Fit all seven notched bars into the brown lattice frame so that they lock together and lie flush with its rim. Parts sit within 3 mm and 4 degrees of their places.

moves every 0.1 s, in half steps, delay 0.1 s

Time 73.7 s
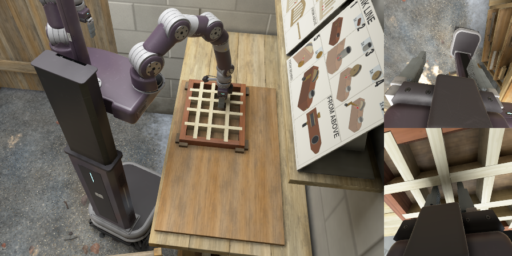C552 R543819545501600500490500401040e520698529 L377756597499600501590501456094e378636561

R501472497
R503448497
R498426494
R493416492
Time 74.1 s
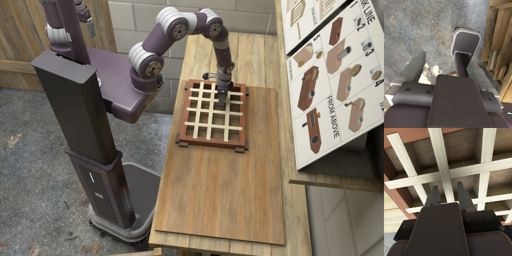C552 R543811545501600500490501401040e518689528 L377756597499600501590501456094e378636561

R484414487
R478416483
R475432480
R475454480
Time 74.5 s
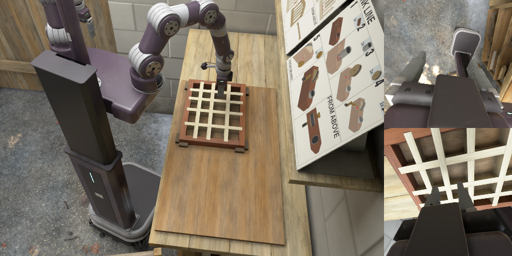C552 R539794543502600501490501401040e512673523 L376756596499600501590501456094e378636561

R475476480
R475492480
R481500484
R487500488
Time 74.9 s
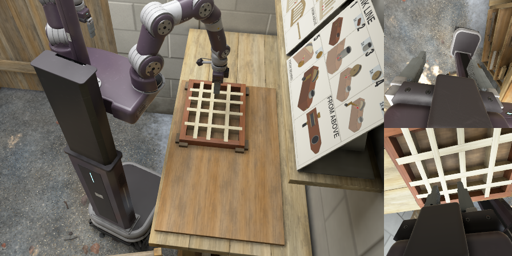C552 R534789539501600500490500401040e509669521 L377756597499600501590501456094e378636561

hold
hold
hold
hold
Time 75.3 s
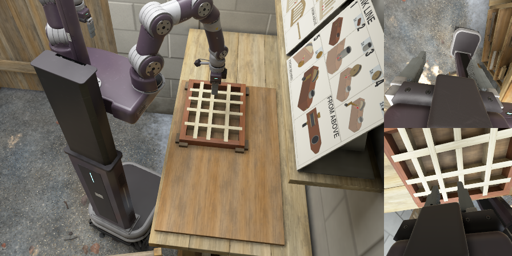C552 R532789538501600500490500401040e509669521 L377756596499600501590501456094e378636561

hold
hold
hold
hold
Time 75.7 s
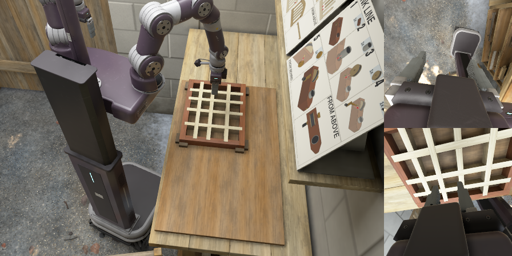C552 R533789538501600500490500401040e509669521 L377756596499600501590501456094e378636561

hold
hold
hold
hold
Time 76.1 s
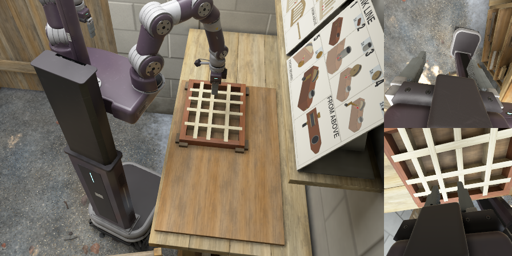C552 R532789538501600500490500401040e509669521 L377756596499600501590501456094e378636561

done
